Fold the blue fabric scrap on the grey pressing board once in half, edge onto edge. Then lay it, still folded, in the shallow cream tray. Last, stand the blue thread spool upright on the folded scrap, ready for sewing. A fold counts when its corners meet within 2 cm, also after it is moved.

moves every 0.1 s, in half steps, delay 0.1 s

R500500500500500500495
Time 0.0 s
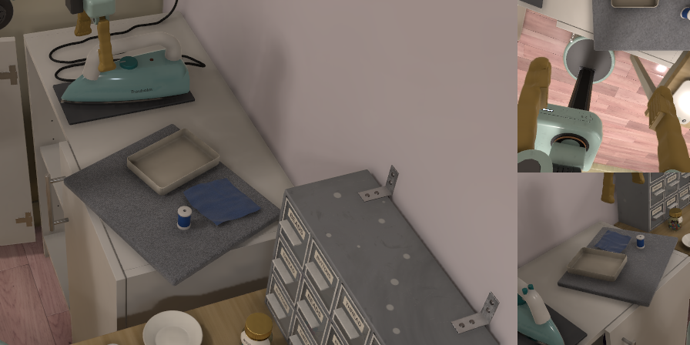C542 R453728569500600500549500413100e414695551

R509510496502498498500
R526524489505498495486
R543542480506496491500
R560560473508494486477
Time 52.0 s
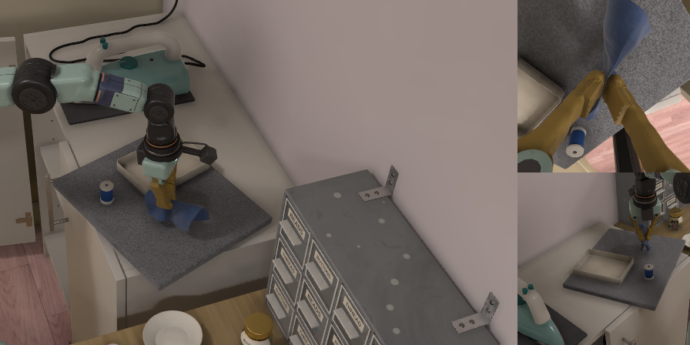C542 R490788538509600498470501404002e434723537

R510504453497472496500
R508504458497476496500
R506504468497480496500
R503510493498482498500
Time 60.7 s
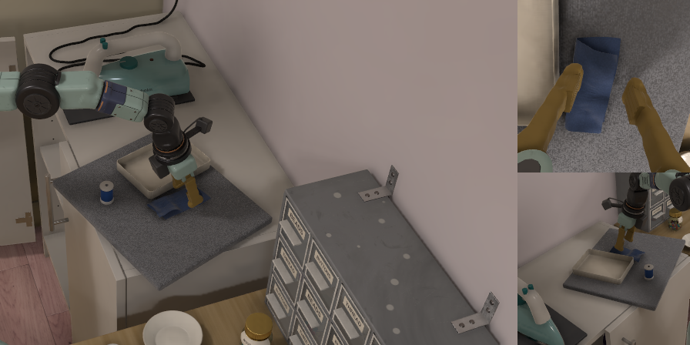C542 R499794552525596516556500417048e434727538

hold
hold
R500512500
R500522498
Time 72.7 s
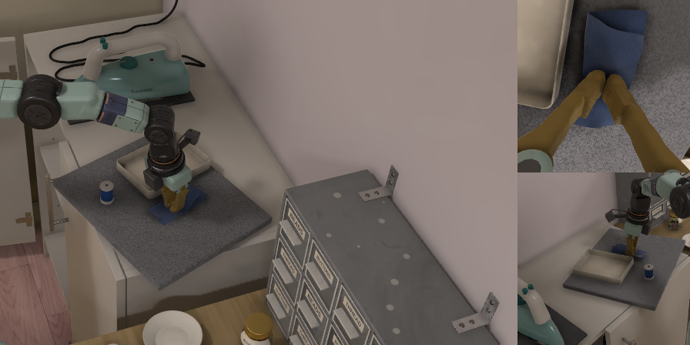C542 R493800549514598513569500427001e435733538

R490486500496500503500
R482488501496500503500
R483494505498500502500
R489502506
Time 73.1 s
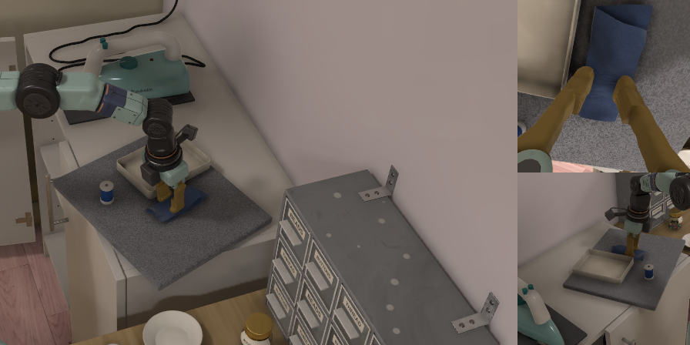C542 R491798549512599511569500427023e434727539

R494510503
R500512500
R500512500
R500510500
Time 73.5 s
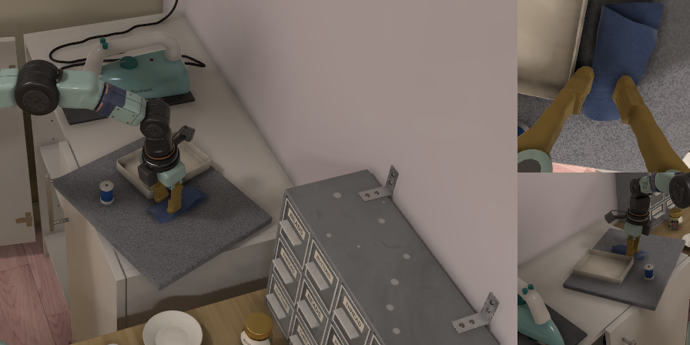C542 R490800550512599511569500427023e434726539

hold
hold
R500506500500500502495
hold
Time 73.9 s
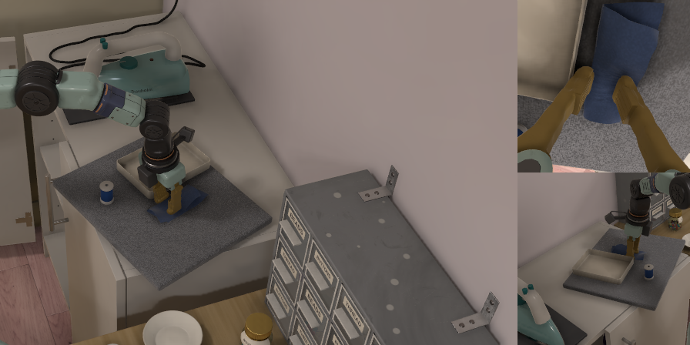C542 R490800550512599511569500427023e434727539

hold
hold
hold
hold
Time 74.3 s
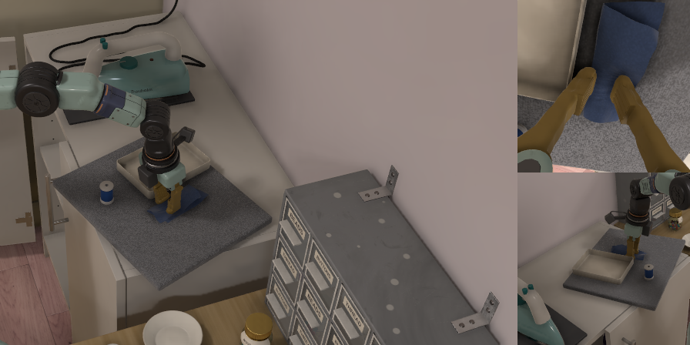C542 R490800550512599511569500427018e434727539

hold
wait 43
R500504500500500500496
hold
R502506500500500500492
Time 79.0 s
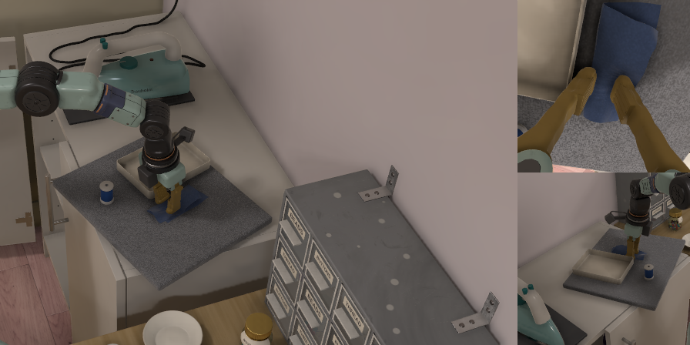C542 R490800550512599511569499427018e434727539

R504506497
R503504495500500502497
R505504495
hold
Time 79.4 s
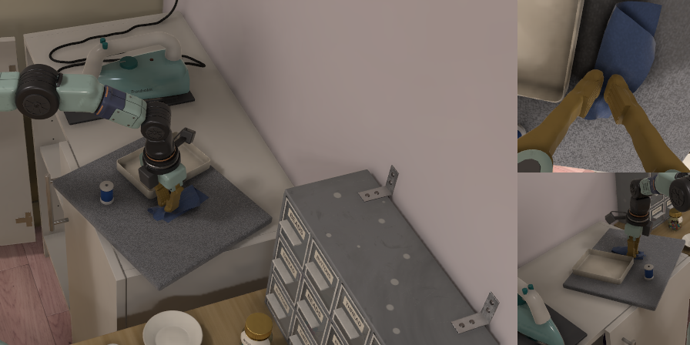C542 R490801549512599511569500427004e435728539

R504504497
R505504495500500498495
R505504495
R505504495500500500500
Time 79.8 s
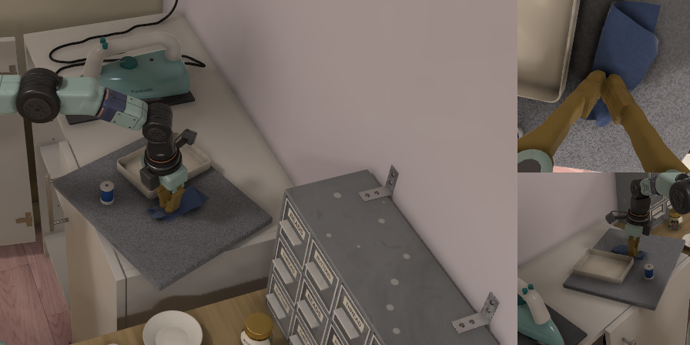C542 R491801549512599511569500427000e435730539

hold
R504504497
R504504497
hold
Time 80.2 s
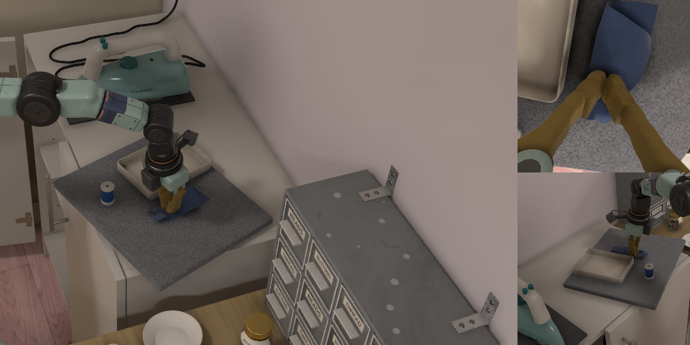C542 R491801548512599511569500427000e435731538

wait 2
R502502500500500500510
R502500500500500500513
hold
R502498498500500500520
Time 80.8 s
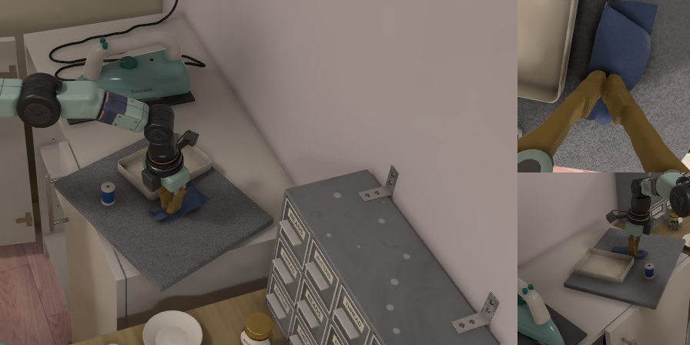C542 R492801548512599511569500427000e435732538

hold
R502500498500500500512
hold
hold
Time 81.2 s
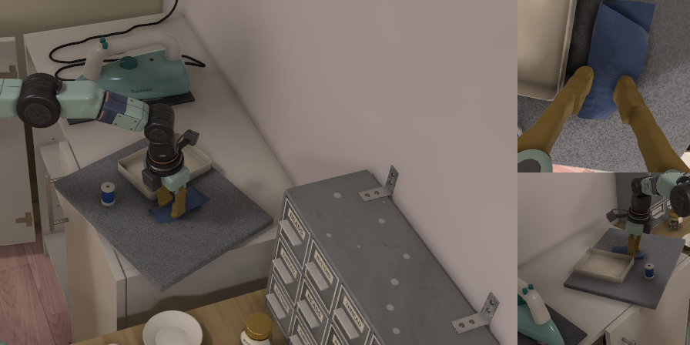C542 R492800548512599511568500427026e435732538

R502502498502500500500
hold
hold
hold
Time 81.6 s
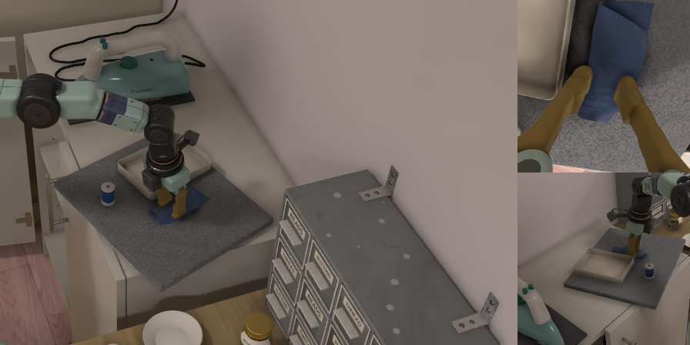C542 R492800547512599512568500427026e435732538

R500500500
R500500498
R495500495496500503500
R490500490495500505500
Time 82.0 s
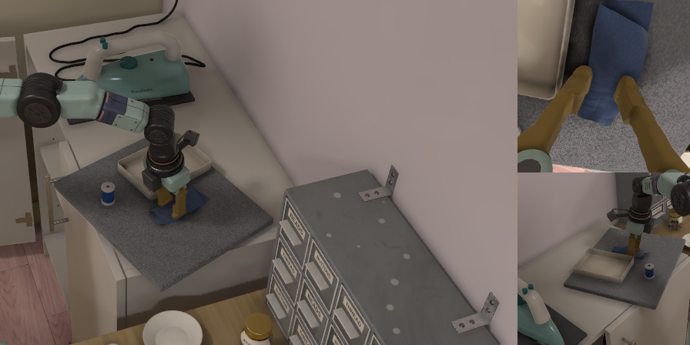C542 R492800547512599512568500427026e435731538

R488502488495500505500
R488502488495500505500
hold
R497500496498500502500
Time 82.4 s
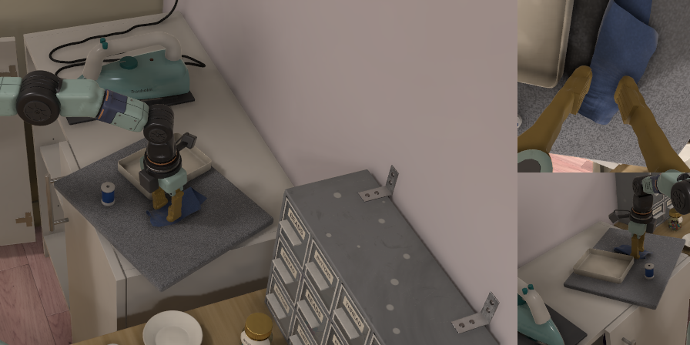C542 R490800545509599508569500427026e435730538

hold
hold
hold
R500500502500494500500
R500500502502488500500
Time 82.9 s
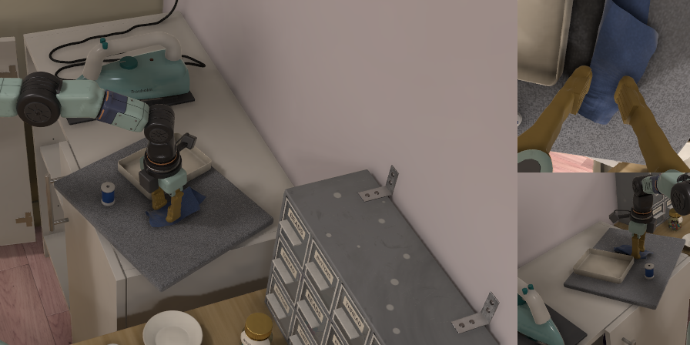C542 R489800545508599507569500427026e435731538

R501500504502482498500
R501500504504478497500
R501500506504476497500
R501500504504476497500
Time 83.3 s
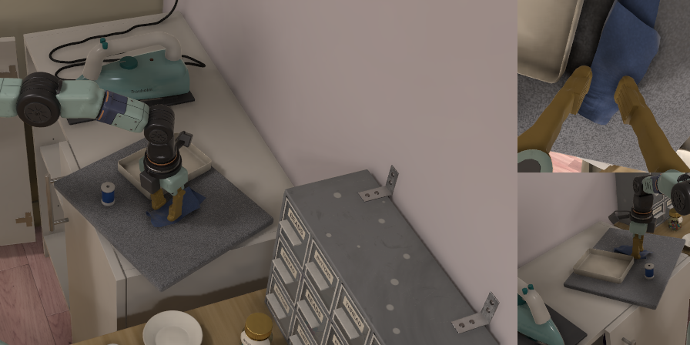C542 R490800545508599510577500436026e435731537

R501500504504476497500
R501500504504480497500
hold
hold
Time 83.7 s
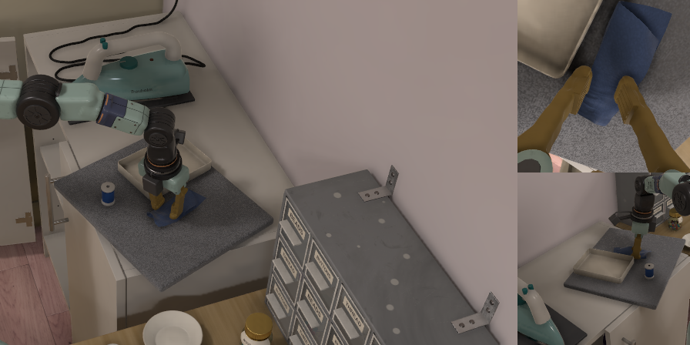C542 R490800546508599514586500450026e435732536

hold
R500500502504492497500
R501500504508482497500
R501500504508478497500
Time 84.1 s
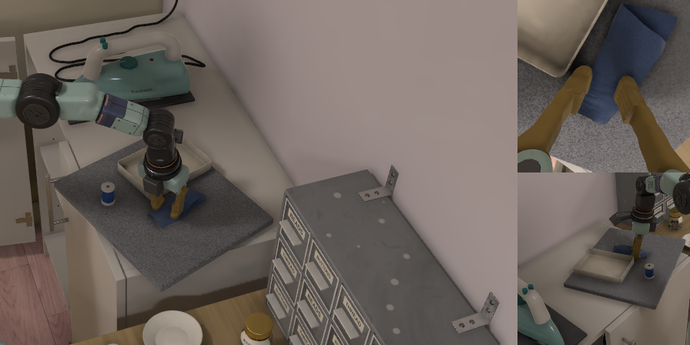C542 R490800547508598516589500454026e435731536

R501500504508480497500
R500494502
R500488500
R500478500
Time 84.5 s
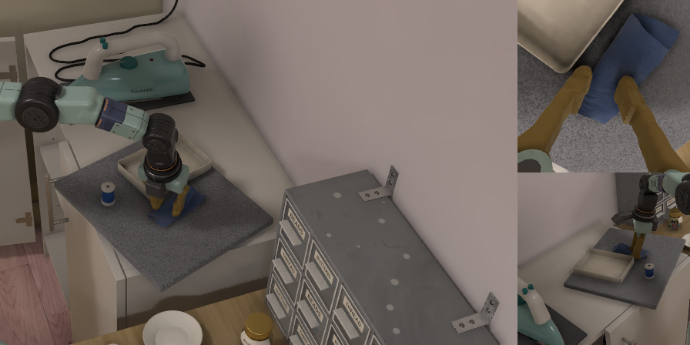C542 R490799547508597521593500464026e435732535

R498474500500504502497
R498480500496512503500
R498490500492520503495
R496494503491526506500
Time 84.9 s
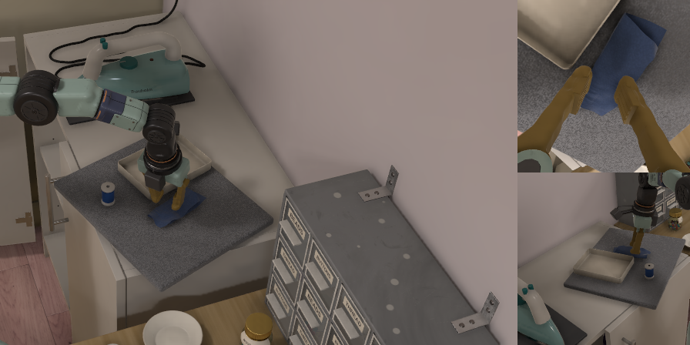C542 R490795547508598519591500459026e435728535

R496496501491528506500
R498496500492524503500
R498498500494516503500
R498500500496508503500
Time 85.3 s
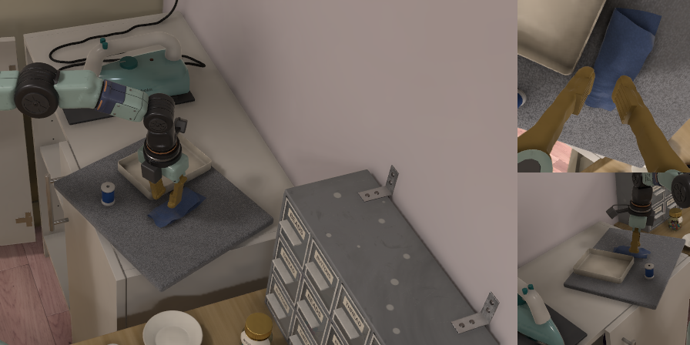C542 R489794547508599511582500443021e434726538

hold
hold
R498506502502506498496
R497512505502512498495
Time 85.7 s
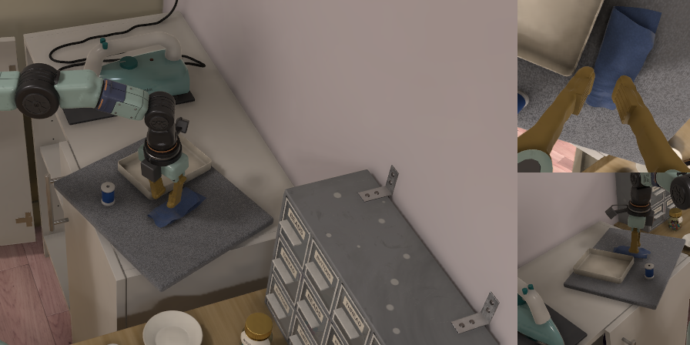C542 R489794547507599510581500441021e434727538

R494516503502512500500
R496520503502508500500
R498524500
R500522500500502500504
